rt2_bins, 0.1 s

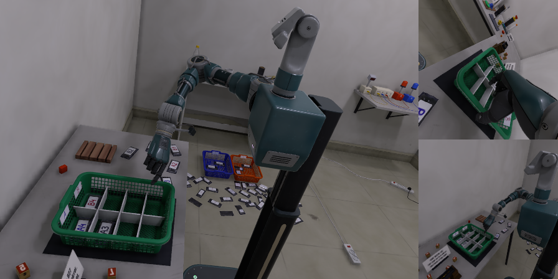R 411 -17 132, 31 4 -95, -18 98 -2, 53, tips 15 0 124, 15 94 125, 6 43 74, -10 41 66, -21 39 59. Base. Camera 371 823 784, -13 -86 -49, -98 4 21

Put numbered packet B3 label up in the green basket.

0 118 113 124 129 128 131 114 128 128 128 128 128 128 128 128 128 128 128 128 128 128 128 128 128 128
